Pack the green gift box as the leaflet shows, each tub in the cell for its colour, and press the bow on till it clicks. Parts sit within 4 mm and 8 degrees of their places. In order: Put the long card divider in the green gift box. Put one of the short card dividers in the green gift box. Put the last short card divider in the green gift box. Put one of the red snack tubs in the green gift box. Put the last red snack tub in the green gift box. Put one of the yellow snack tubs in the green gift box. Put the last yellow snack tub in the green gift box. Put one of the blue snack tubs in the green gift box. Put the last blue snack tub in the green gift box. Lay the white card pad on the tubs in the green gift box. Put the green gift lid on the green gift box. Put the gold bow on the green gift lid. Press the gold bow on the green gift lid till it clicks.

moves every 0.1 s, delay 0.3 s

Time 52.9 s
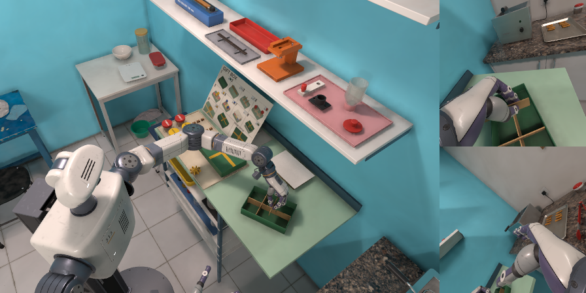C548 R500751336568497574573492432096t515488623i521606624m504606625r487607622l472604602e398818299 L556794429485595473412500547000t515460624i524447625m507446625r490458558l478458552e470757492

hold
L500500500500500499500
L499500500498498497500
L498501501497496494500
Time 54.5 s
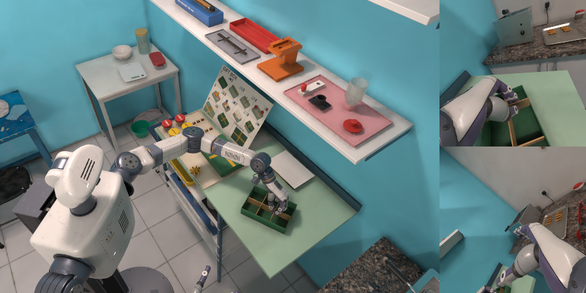C548 R500751336568497574573492432096t515488623i521606624m504606625r487607622l472604602e398818298 L557800427490594466411506545000t515460624i524447625m507446625r490458558l478458552e468760493

L500509500
L500508500
L500509500
L500510501
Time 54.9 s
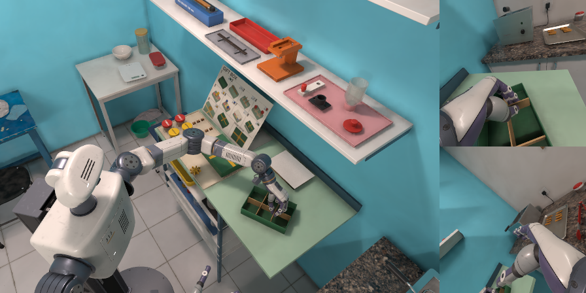C548 R500751336568497574573492432096t515488623i521606624m504606625r487607622l472604602e398818298 L558803427488593464411506545000t515460624i524447625m507446625r490458558l478458552e468762492

L500509501
L500506500
L500503499
hold
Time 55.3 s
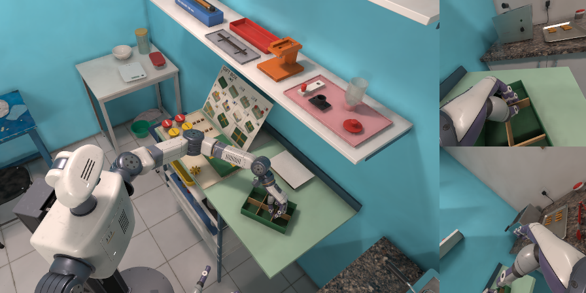C548 R500751336568497574573492432096t515488623i521606624m504606625r487607622l472604602e398818298 L558807427488593464411506545000t515460624i524447625m507446625r490458558l478458552e468764492

L500501500
hold
L500500500t500496499i500502499
Lt500499500i500501500m500501500
Lt500501500i500499500m500499500
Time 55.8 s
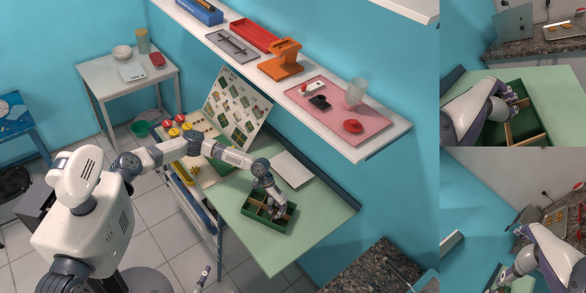C548 R500751336568497574573492432096t515488623i521606624m504606625r487607622l472604602e398818298 L558809427488593464411506545000t515460624i524447625m507446625r490458558l478458552e468764491

Lt500503500i500497500m500497500
Lt500504500i500495500m500495500
Lt500504500
Li500496500m500497500r500500503l500501502
Lm500498500r500500504l501503503
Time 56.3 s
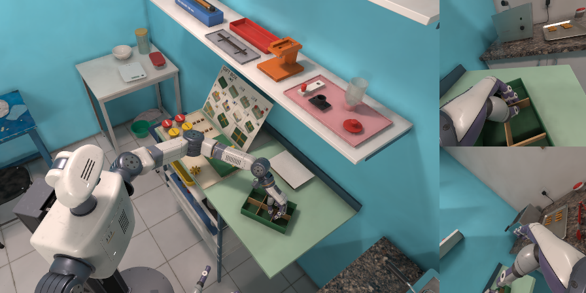C548 R500751336568497574573492432096t515488623i521606624m504606625r487607622l472604602e398818298 L558809427488593464411506545002t515462624i524445625m507445625r490458558l478458552e468764491

Lr500501503l500501503
Lt500501500r500500502l500500502
Lr500500502l500500502
hold
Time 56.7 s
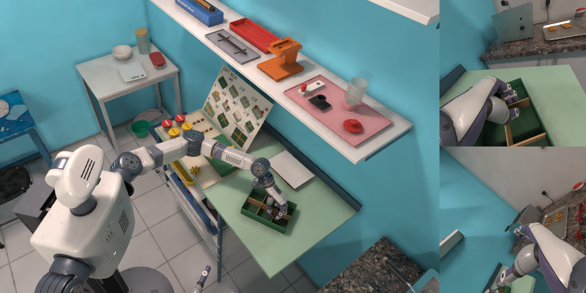C548 R500751336568497574573492432096t515488623i521606624m504606625r487607622l472604602e398818298 L558809427488593464411506545011t515466624i524440625m507440625r490458560l479460554e468764491

Lr500500502l500500502
Lr500500502l500500502
R500497500 L500497500e500495501
R500491500e501492500 L500491500r500501501e500489501
R500484500e500484500 L500484500r500501501l501500501e500483501
R500478500e501479500 L500478500e500479500
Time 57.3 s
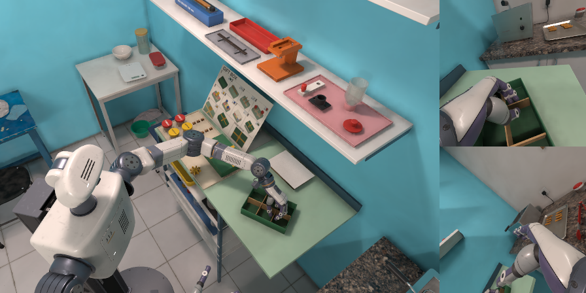C548 R500751336568497574573492432096t515488623i521606624m504606625r487607622l472604602e398818298 L558809427488593464411506545012t515467624i524440625m507440625r490459564l478460558e468764491

R499474500e504477499 L500474500e500476501
R499474500e506478499 L500473500e500477501
R500478500e502479500 L500478501e500479500
R501479500e501479500 L500479501e500479500
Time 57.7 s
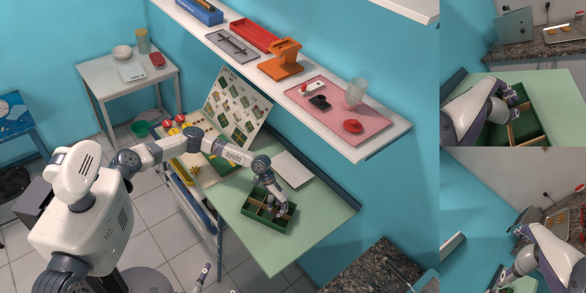C548 R500744336568497574573492432096t515488623i521606624m504606625r487607622l472604602e399812298 L558802427488593464411506545012t515467624i524440625m507440625r490460565l479461559e468758492

R501480500e499479500 L500480500e500480500
R500480500e499479500 L500480500e500480500
R500480500e499479500 L500480500e500479500
R500480500e499479500 L500480500e500479500
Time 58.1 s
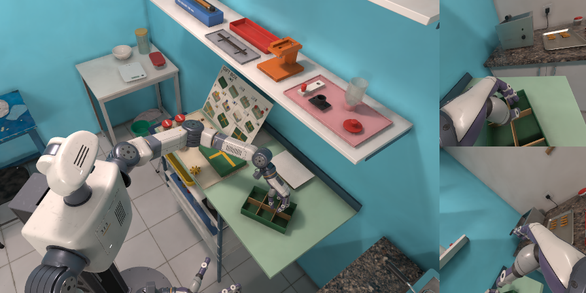C548 R500734336568497574573492432096t515488623i521606624m504606625r487607622l472604602e401803298 L558792427488593464411506545012t515467624i524440625m507440625r490460566l479461559e468748492

R500479500e500479501 L500479500e500479500
R500478500e501479501 L500478500e500479500
R500479500e500479500 L500479500e500479500
R500480500e499479500 L500480500e500480500
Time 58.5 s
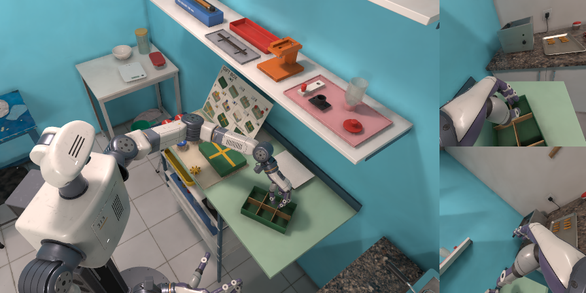C548 R500725336568497574573492432096t515488623i521606624m504606625r487607622l472604602e400794298 L558783427488593464411506545012t515467624i524440625m507440625r490460566l479461559e468739492

R500481500e498479500 L500481500e500480500
R500483500e495480500 L500483500e500480499
R500489500e493484500 L500489500e500485499
Re496492501 Le500493500
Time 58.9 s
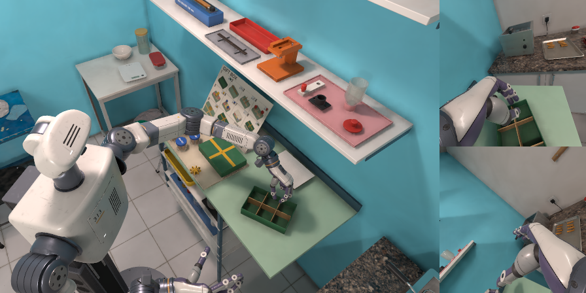C548 R500716336568497574573492432096t515488623i521606624m504606625r487607622l472604602e400785298 L558774427488593464411506545012t515467624i524440625m507440625r490460566l479461559e468730492

R500499500
hold
hold
hold
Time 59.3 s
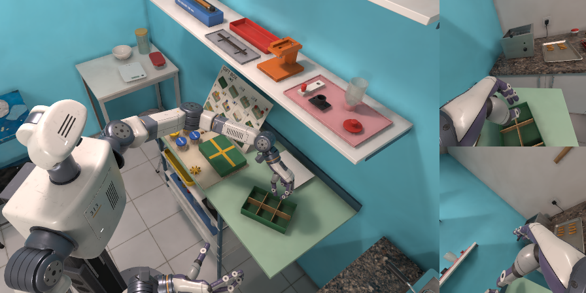C548 R500711336568497574573492432096t515488623i521606624m504606625r487607622l472604602e398778298 L557769427488593464411506545012t515467624i524440625m507440625r490460566l479461559e468724492

hold
Lt500505502i500493502m499503498
Lt500519503i498478503m498514485
Lt500533501i496466501m499519466
Lt501537497i493466496m501510460
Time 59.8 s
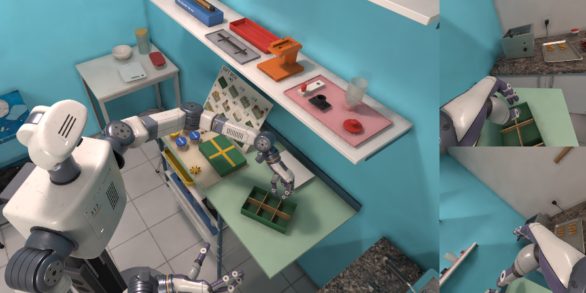C548 R500711336568497574573492432096t515488623i521606624m504606625r487607622l472604602e399778298 L558769427488593464411506545012t515467624i524440625m507440625r490460566l479461559e468724492

Lt500527496i494478495m501501469
Lt500514497i495490497m501498484
Lm500500494
hold
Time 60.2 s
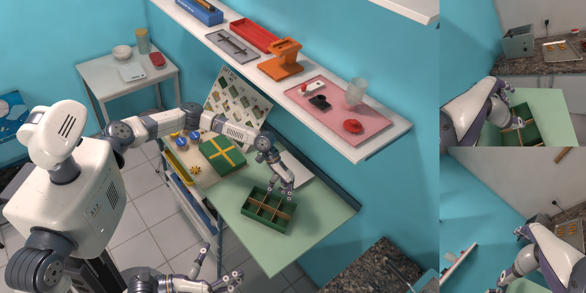C548 R500711336568497574573492432096t515488623i521606624m504606625r487607622l472604602e399778298 L558769427488593464411506545052t515499626i520405627m506458590r490460566l479461559e468724492

hold
Le499509497
Le497518494
Le497521492
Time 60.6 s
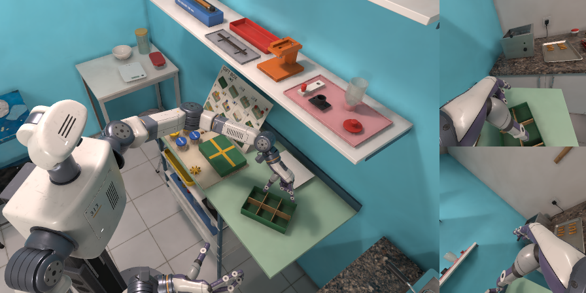C548 R500711336568497574573492432096t515488623i521606624m504606625r487607622l472604602e399778298 L558769427488593464411506545072t515512623i515395624m506456574r490460566l479461559e468724492

Le497522490
Le497523488
L500500500e498524486
Le498523484
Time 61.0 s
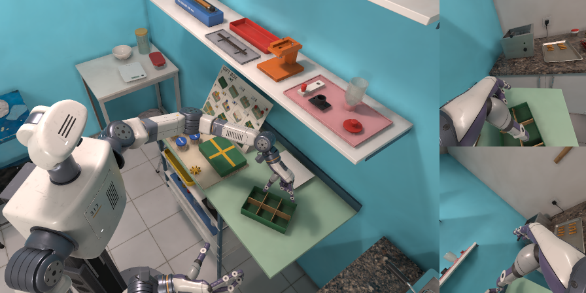C548 R500711336568497574573492432096t515488623i521606624m504606625r487607622l472604602e399778298 L558769427488593464411506545072t515512623i515395624m506457574r490460566l479461559e467730490

Le499523482
Le499522480
Le500522478
Le501520475
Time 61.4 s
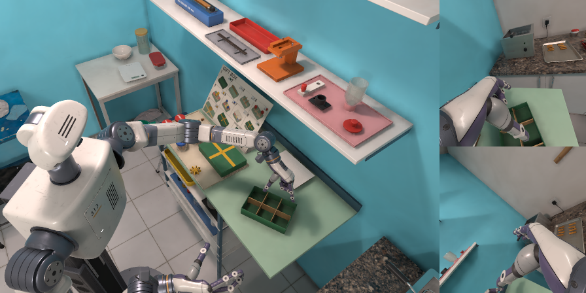C548 R500711336568497574573492432096t515488623i521606624m504606625r487607622l472604602e399778298 L558769427488592464411506545072t515512623i515395624m506457574r490460566l479461559e466740484

L500500500e501519474
Le502515477
hold
hold
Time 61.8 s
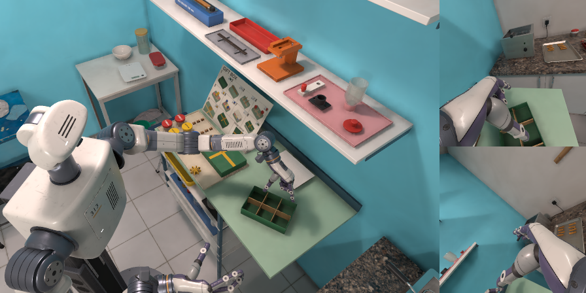C548 R500711336568497574573492432096t515488623i521606624m504606625r487607622l472604602e399778298 L558769427488592464411506545072t515512623i515395624m506457574r490460566l479461559e466749475

hold
hold
L489502511499495499500t500489501i500511501
L477504522498489499500t500488501
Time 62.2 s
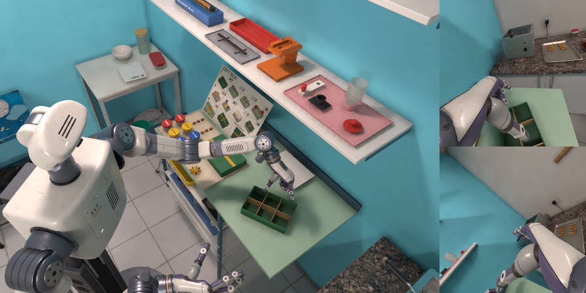C548 R500711336568497574573492432096t515488623i521606624m504606625r487607622l472604602e399779298 L558769427488593464411506545072t515512623i515395624m506457574r490460566l479461559e466753469

L467507533497485499500t500486501i500514501
L462507539497482498500t500497501i500504501e446519524
L460508541497481498500t500491501i500509501m500500498r500500499l500500499e442518520
L459508540497481499500t500498500i500501500m500500499r500500501l500501500e441516515
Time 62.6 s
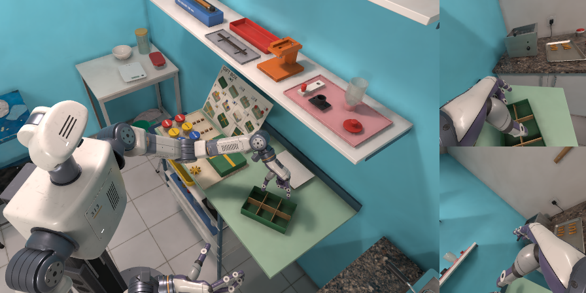C548 R500711335568497574573492432096t515488623i521606624m504606625r487607622l472604602e399779298 L553770432492592462408507538058t515503624i515405625m506457574r490460566l479461559e460756473

L460508539497482499500t500492500i500507500m500500499r500500499l500500499
L461508539497482499500t501488499i501511499m500500497r500500497l500500497
L460509539497481499500t500500499i500499499m500500501r500500501l500500501
L460509539497481499500l500500502
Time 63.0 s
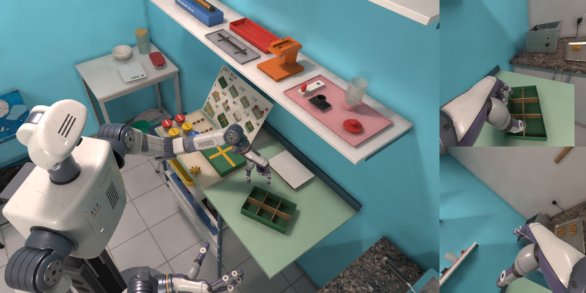C548 R500711336568497574573492432096t515488623i521606624m504606625r487607622l472604602e399778298 L537773449506590457401511511045t515494625i515413626m506457573r490460565l479461559e435764482

L460509539497481499500l500500502
L460509539497481499500
L460510540497481499500e455507476
L461510539497481499500
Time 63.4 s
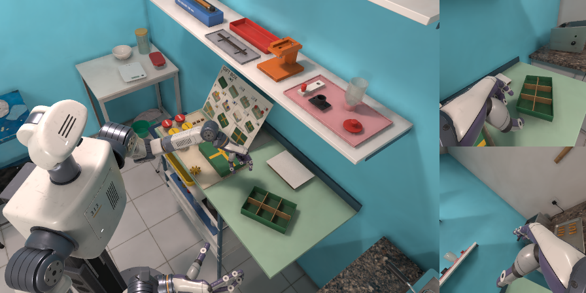C548 R500711336568497574573492432096t515488623i521606624m504606625r487607622l472604602e399778298 L521776466520588457402513482041t515491624i515415625m506457573r491460566l479461559e411769482

L460509539497481499500
L460509538497481499500
L460509539497481499500
L461509538497481499500e464489488
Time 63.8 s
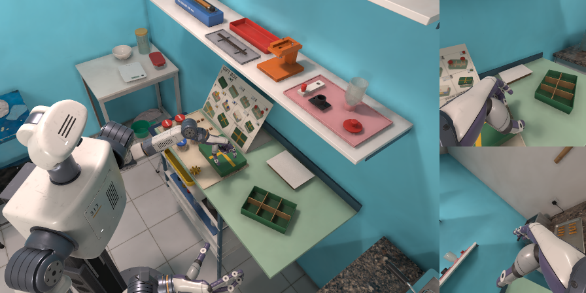C548 R500711336568497574573492432096t515488623i521606624m504606625r487607622l472604602e399778298 L504780483534586461412514455044t515494624i515413625m506457574r490460566l479461559e391771473

L461509538497481498500e459480498
L460509539497481498500e466484493
L460508539497481498500
L461508538497480499500
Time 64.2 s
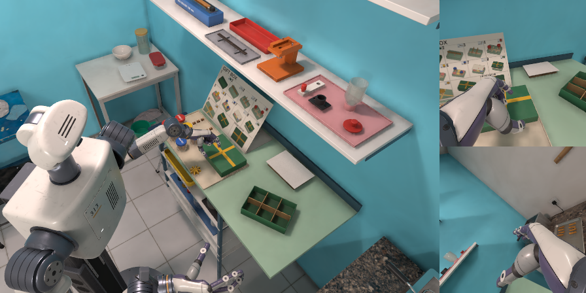C548 R500711336568497574573492432096t515488623i521606624m504606625r487607622l472604602e399778298 L488783500545583468428513432044t515494624i515413625m506457574r490460566l479461559e376769465

L461509538498480499500
L462509538498481499500
L461509539497481499500
L461508539497481498500
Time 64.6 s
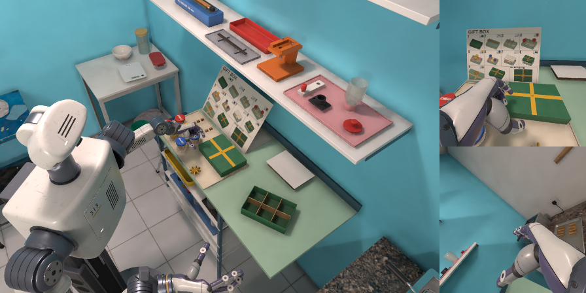C548 R500711336568497574573492432096t515488623i521606624m504606625r487607622l472604602e399778298 L471786517555581479451511414044t515494624i515413625m506457574r490460566l479461559e365765459

L461508538497481498500
L461508537497481499500
L462508537498481499500
L463508537498481499500
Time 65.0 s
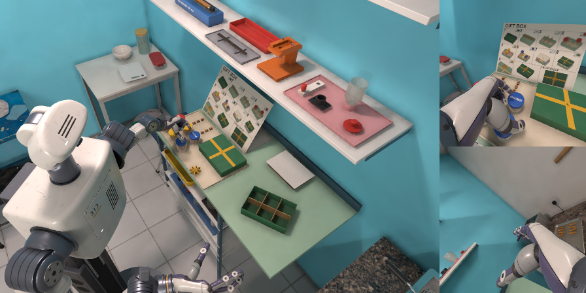C548 R500711336568497574573492432096t515488623i521606624m504606625r487607622l472604602e399778298 L455790535561579492477508403044t515494624i515413625m506457574r490460566l479461559e364766454

L464508537497481499500
L466507534497482499500
L474506527498486499500
L482504518499491500500
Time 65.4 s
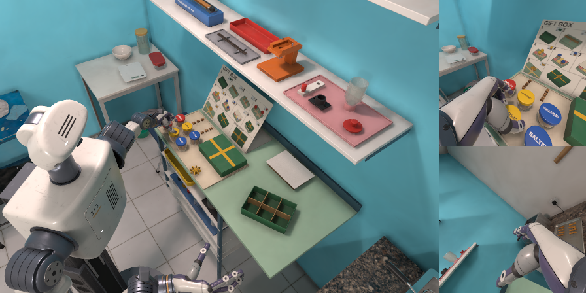C548 R500711336568497574573492432096t515488623i521606624m504606625r487607622l472604602e399778298 L438793551564577506505504400044t515494624i515413625m506457574r490460566l479461559e366768453

L491501509500495500500
L497500503
hold
hold
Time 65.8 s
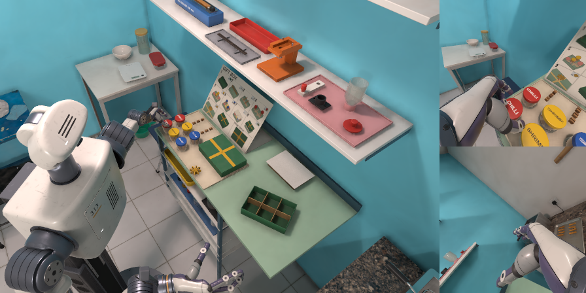C548 R500711336568497574573492432096t515488623i521606624m504606625r487607622l472604602e399778298 L426796564562576516525500403044t515494624i515413625m506457574r490460566l479461559e370769456

hold
hold
L501507500
L501513500
L501516500
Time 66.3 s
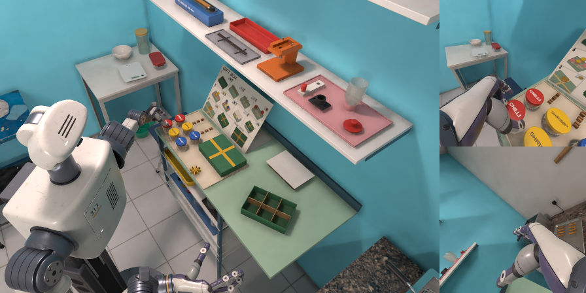C548 R500711336568497574573492432096t515488623i521606624m504606625r487607622l472604602e399778298 L426796564562576518527500404044t515494624i515413625m506457574r490460566l479461559e371770456

L500514500
L500508500
hold
hold
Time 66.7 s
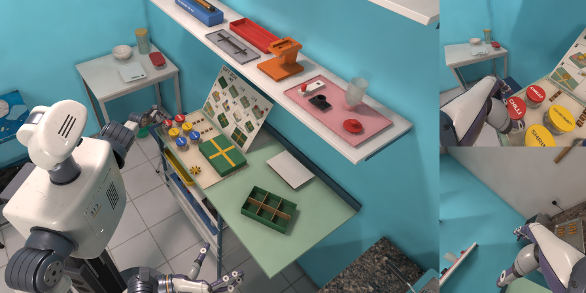C548 R500711336568497574573492432096t515488623i521606624m504606625r487607622l472604602e399778298 L426801564562576518527500404044t515494624i515413625m506457574r490460566l479461559e372770455

Lt500494500i500506500
hold
Lt500495500i500506500
L500501500t500496500i500505500
Lt500499500i500502500
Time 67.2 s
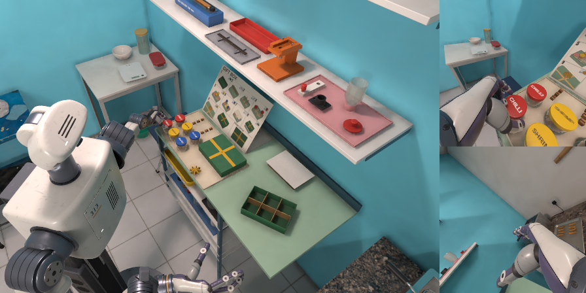C548 R500711336568497574573492432096t515488623i521606624m504606625r487607622l472604602e399778298 L426802564562576518527500404040t515491624i515416625m506457574r490460566l479461559e372771455

Lt501494500i501507500m500500499r500500498l500500499
Lt500489499i501511499m500500497r500500497l501500497
Lt500487499i501513499
Lt500486499i501514499m500500497r500500497l501499497
L500500500m500500497r500500497
Li501514498m500500497l500500498
